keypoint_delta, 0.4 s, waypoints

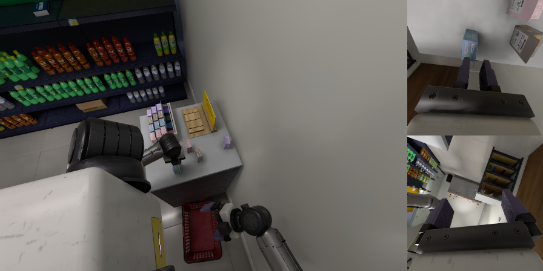R 29 654 17, -74 68 -1, 41 44 -80, 94. L -137 760 290, 0 100 0, 97 0 24, 22. Base. Head 74 60. Camera 895, 0 87 50, 100 0 0

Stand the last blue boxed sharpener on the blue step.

R500500500 L500542500495500499504500502 B500500500
